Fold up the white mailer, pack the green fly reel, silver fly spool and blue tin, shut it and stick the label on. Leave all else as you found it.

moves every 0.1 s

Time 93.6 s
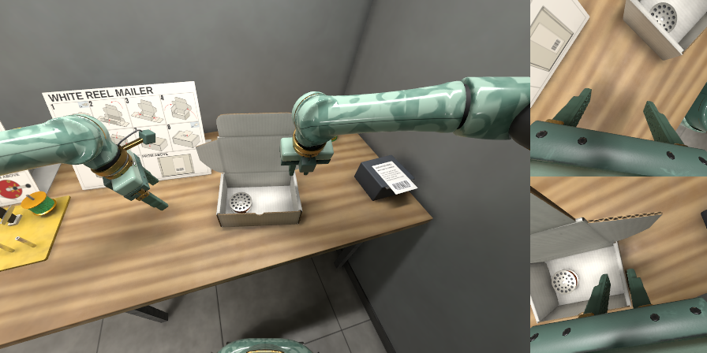C550 R528608345499597526600500504028e592535303 L436613329522596514552500415082e375542267 E500550

L438496485499481500500
L438496486499482501500
L437496486500482501500
L437495486500482501500
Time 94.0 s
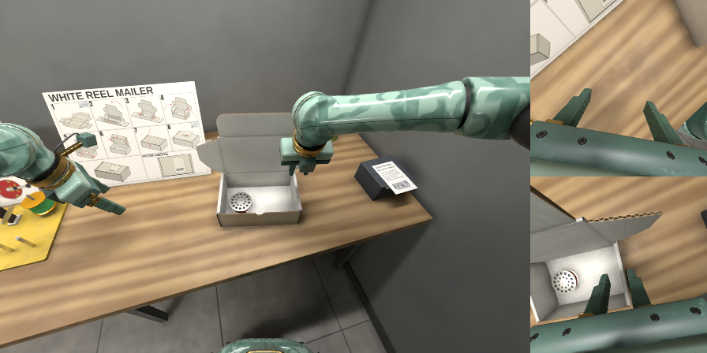C550 R528608345499597526600500504028e591535303 L406611322517596520575500434082e368541248 E500550

L437495485500482500500
L437495485500481500500
L437496486500481500500
L437495486499482501500
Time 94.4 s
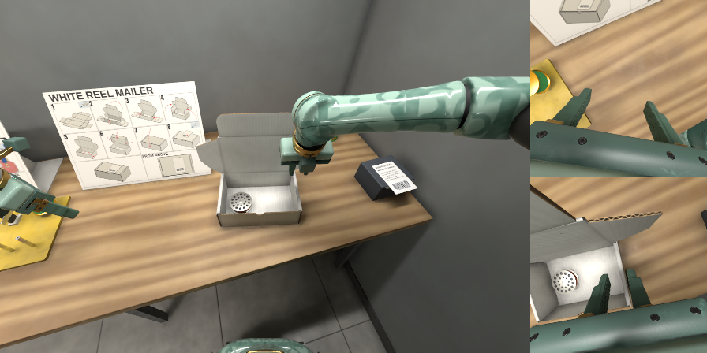C550 R528608345499597526600500504028e592536303 L380609316512596524590500457082e366540233 E500550

L441496486499483501500e500500483
L463497491500489501500e500501489
L487498497e500501496
L499499500e500500499
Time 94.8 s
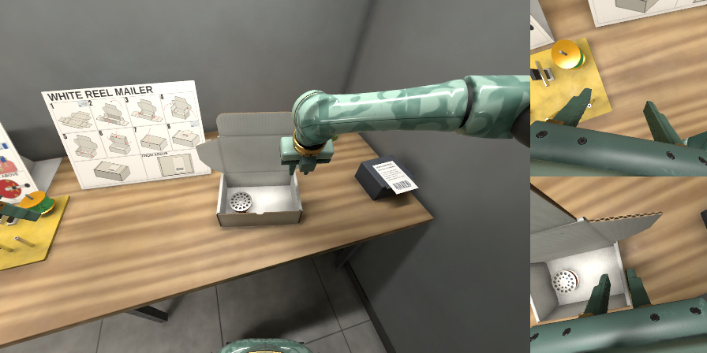C550 R528607345499597526600500504028e592535303 L364607312507597525596500472082e366539228 E500550

L501500500500500500500e500500500
Le500500500
hold
hold
B500501500
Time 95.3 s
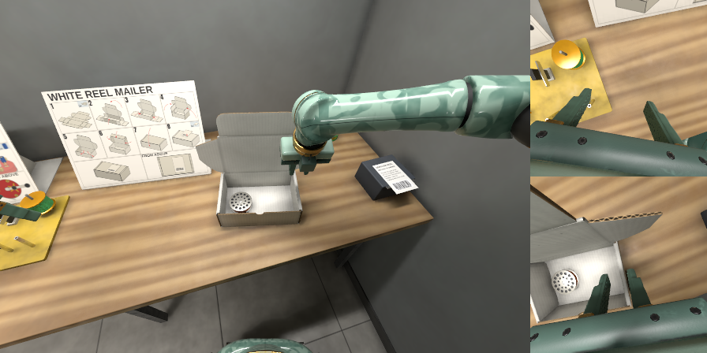C550 R528607345499597526600500504028e592535303 L364607312507597525596500472082e365539228 E500550

B500504501
B499507501
B499509502
B498512502
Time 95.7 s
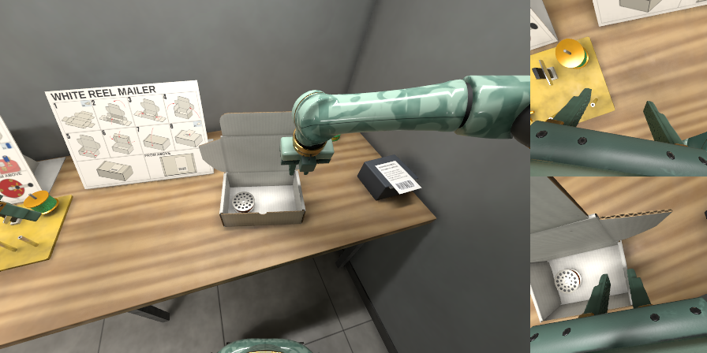C550 R528607345499597526600500504028e592535303 L364607312507597525596500472082e366539228 E500550

B498515503
B498518503
B498520503
B497523504
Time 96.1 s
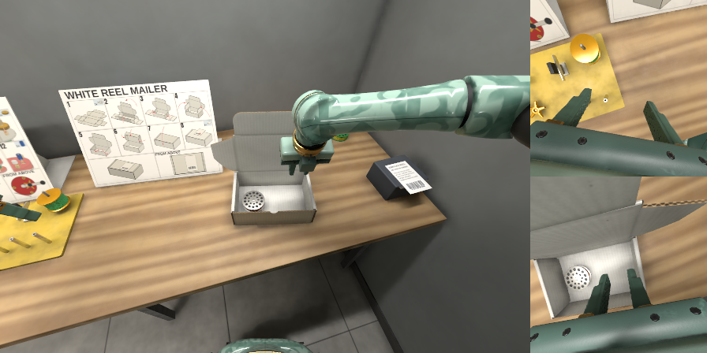C550 R528607345499597526600500504028e590535303 L364607312507597525596500472082e364539228 E500550

B496525504
B496528505
B496530505
B496533506
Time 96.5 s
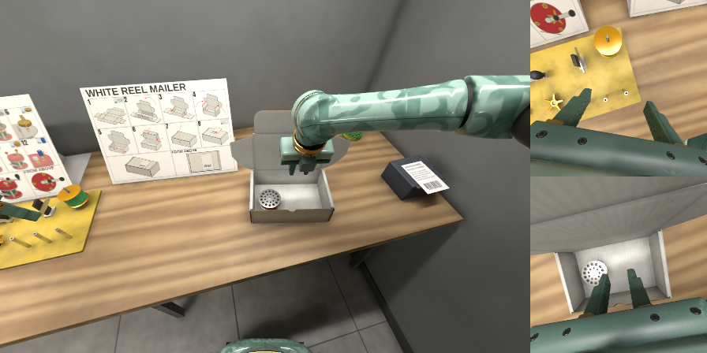C550 R528607345499597526600500504028e592535303 L364607312507597525596500472082e365539228 E500550

B496535506
B495537507
B495539507
B495541507
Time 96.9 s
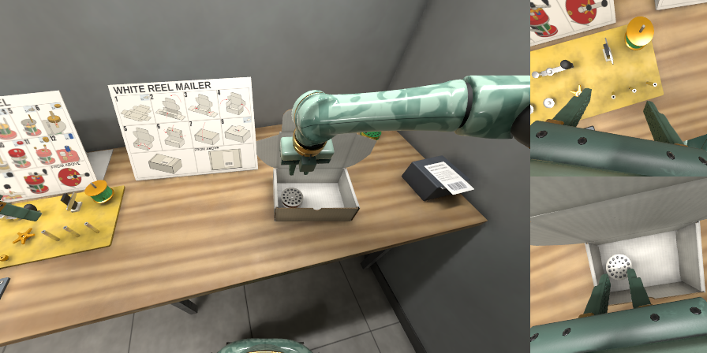C550 R528607345499597526600500504028e592535303 L364607312507597525596500472082e365539228 E500550

B494543507
B494545508
B494547509
B494548509
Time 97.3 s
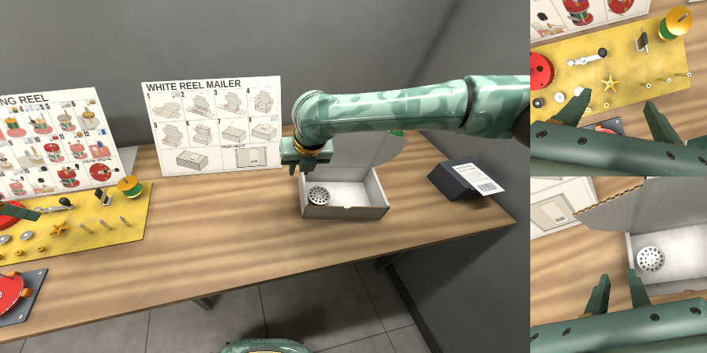C550 R528607345499597526600500504028e591535303 L364607312507597525596500472082e365539229 E500550

B493549508
B493550508
B493552509
B493553510
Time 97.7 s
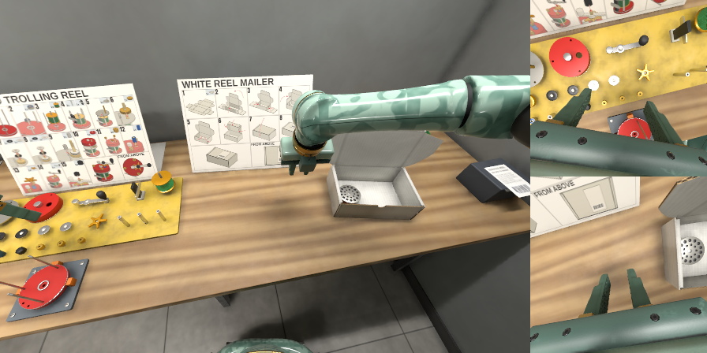C550 R528607345499597526600500504028e591535303 L364607312507597525596500472082e365539228 E500550

B493554510
B493554510
B493555510
B493556510
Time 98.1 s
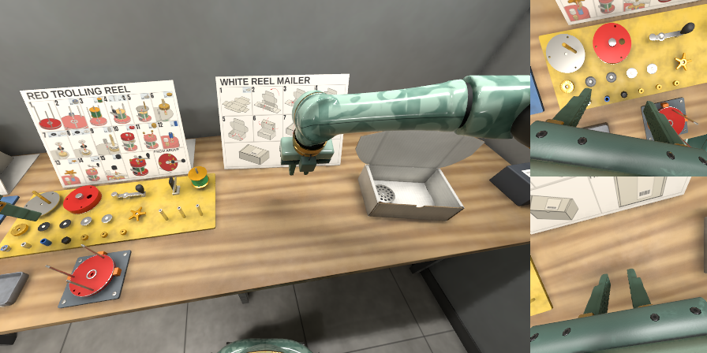C550 R528607345499597526600500504028e591535303 L364607312507597525596500472082e365539228 E500550

B493557509
B492557509
B492556510
B492556510
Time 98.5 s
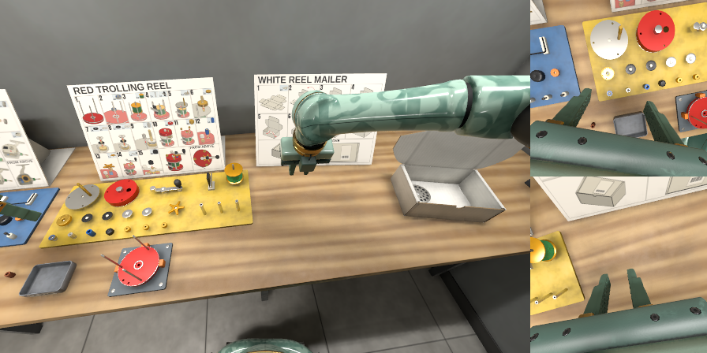C550 R528607345499597526600500504028e592535303 L364607312507597525596500472082e365539228 E500550

B493556510
B493556510
B493555510
B493555510
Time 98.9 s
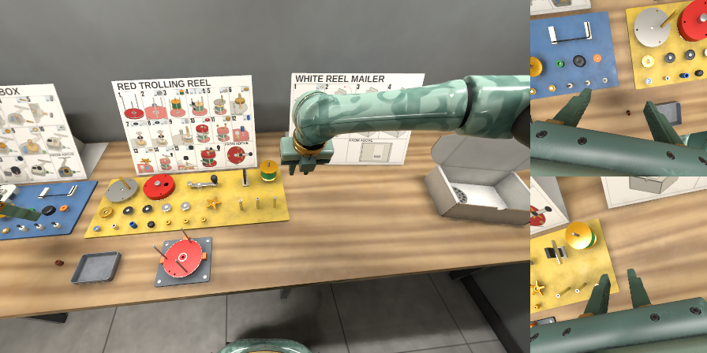C550 R528607345499597526600500504028e592535302 L364607312507597525596500472082e366539228 E500550

B493554509
B493553509
B493552509
B493551509
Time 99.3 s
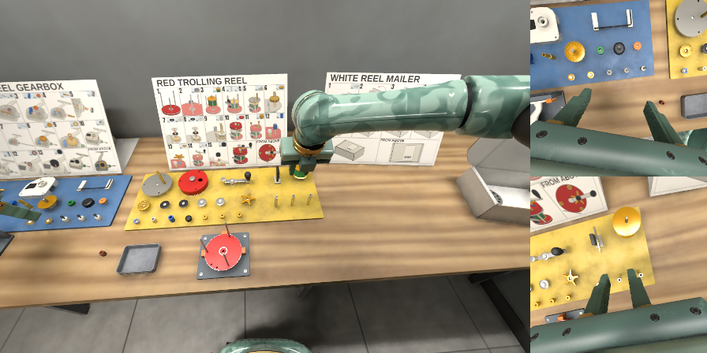C550 R528607345499597526600500504028e592535303 L364607312507597525596500472082e366539228 E500550

B493550509
B493548509
B494547508
B494545508
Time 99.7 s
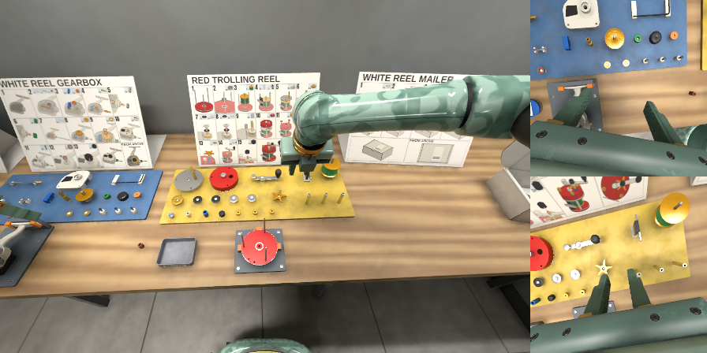C550 R528607345499597526600500504028e592535303 L364607312507597525596500472082e366539229 E500550

B495544508
B495542508
B495540507
B495537506
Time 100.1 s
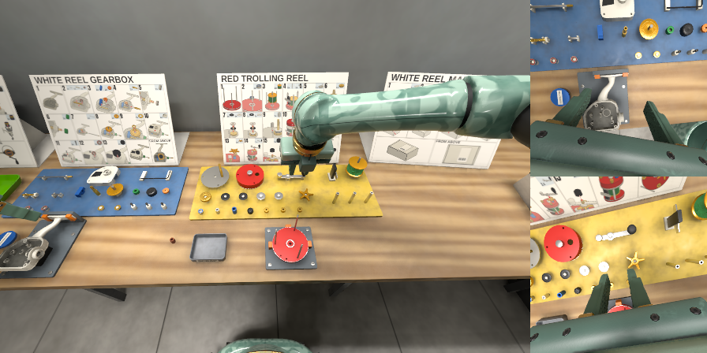C550 R528607345499597526600500504028e590535303 L364607312507597525596500472082e364539228 E500550

B495536506
B495533506
B496531506
B497529505
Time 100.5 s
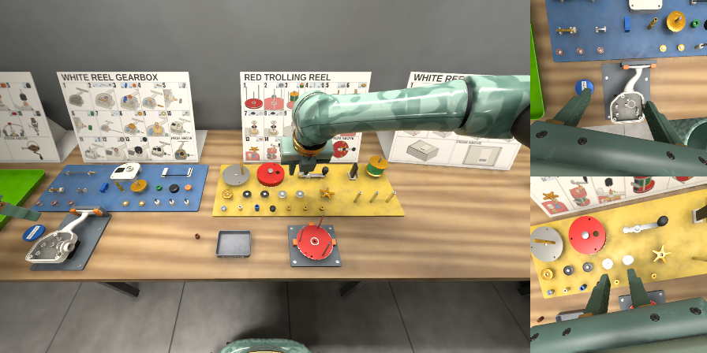C550 R528607345499597526600500504028e592535303 L364607313507597525596500472082e366539229 E500550

B497527504
B497524504
B497521504
B497518503
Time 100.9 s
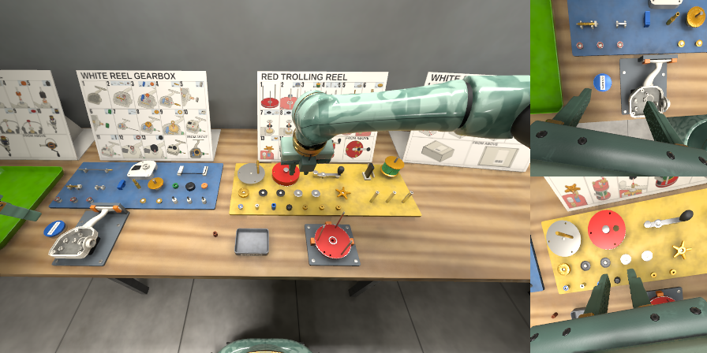C550 R528607345499597526600500504028e592535303 L364607312507597525596500472082e366539228 E500550

B498515503
B499513502
B499510502
B499508501
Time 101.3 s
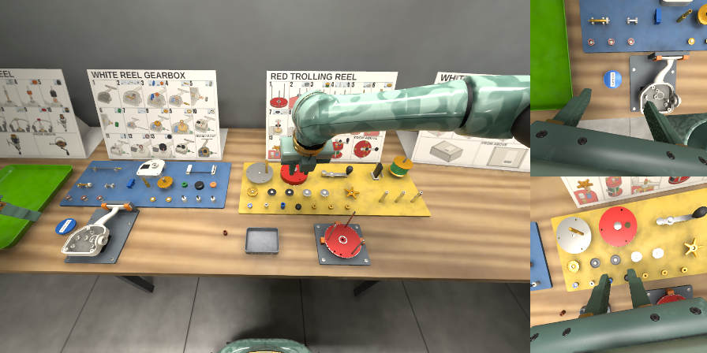C550 R528607345499597526600500504028e592535303 L364607312507597525596500472082e366539228 E500550

hold
B500502500
hold
hold
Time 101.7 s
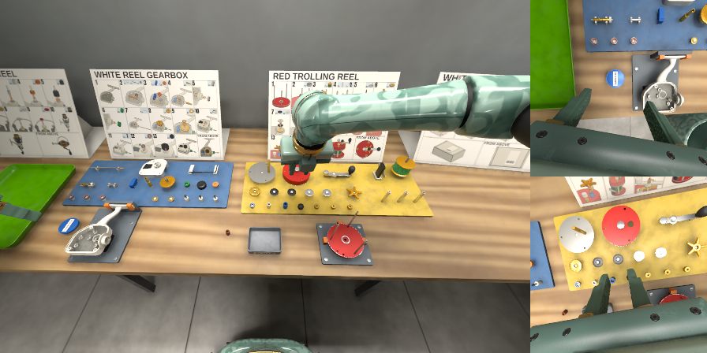C550 R528607345499597526600500504028e591535303 L364607312507597525596500472082e365539228 E500550

hold
L502506502500486500489
L503512505500471500500
L504515507500464500500
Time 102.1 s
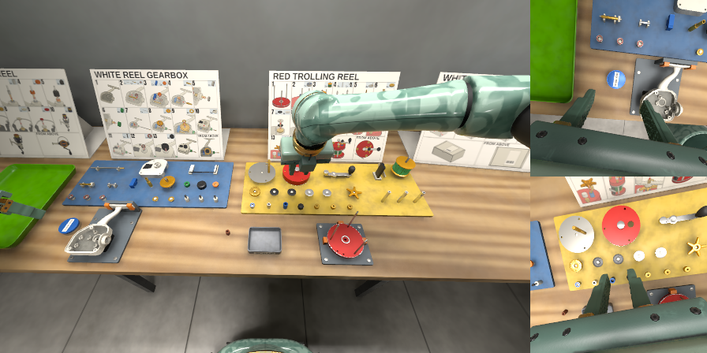C550 R528607345499597526600500504028e592535303 L365609313504597525599500485071e365539230 E500550

L504515507500464500500
L504515506500464500500
L504515505500464499500
L504515505500464499500
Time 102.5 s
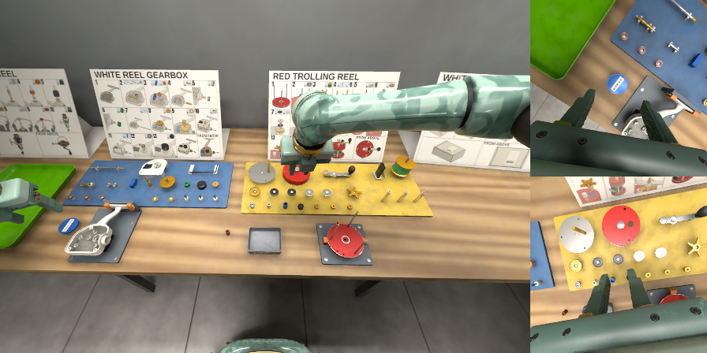C550 R528607345499597526600500504028e592535303 L366616316489597523591500542071e366541235 E500550

L504515505500464500500
L504515505500464500500
L504514504500466500500
L503509502500479500500
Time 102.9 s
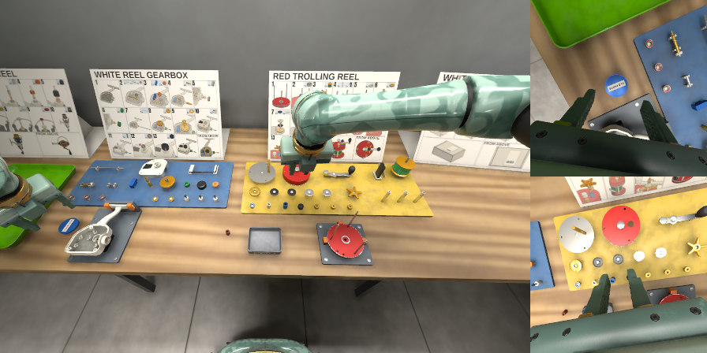C550 R528607345499597526600500504028e592535303 L368623318479597515558500581071e367543244 E500550

L502502500501492500500
L500499499
L500499499500500500500
hold
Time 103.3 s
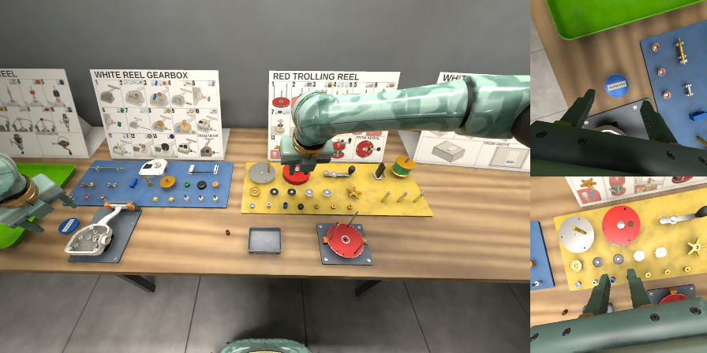C550 R528607345499597526600500504028e592535303 L368624319478597514552500585071e367544245 E500550

hold
L495519500
L490538501
L489543502e505509517
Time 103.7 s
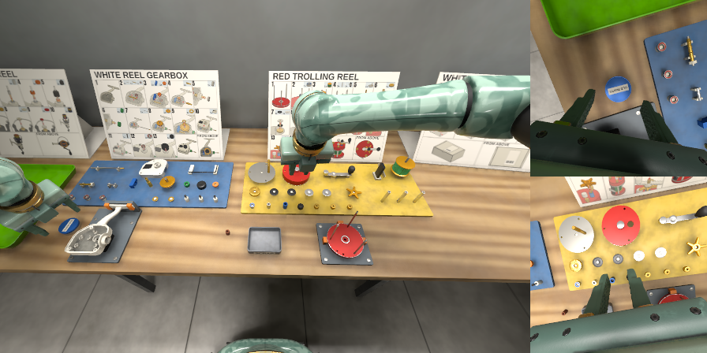C550 R528607345499597526600500504028e591535303 L366629319478597513552500585071e368546248 E500550

L492533503
L495517502
hold
L500500500
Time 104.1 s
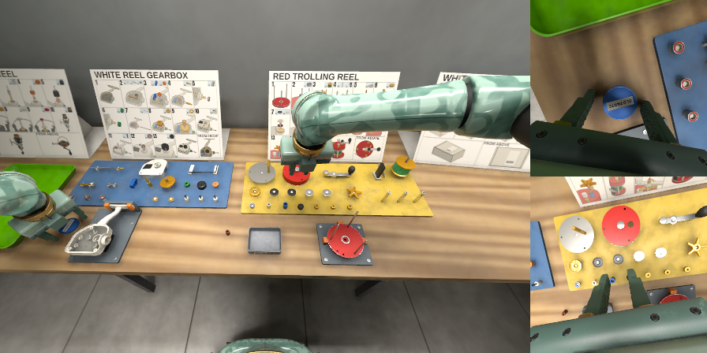C550 R528607345499597526600500504028e592535303 L364640320478597513552500585071e369548252 E500550

hold
L501500500500500500460
L500499500500500500460
L500499500500500500460
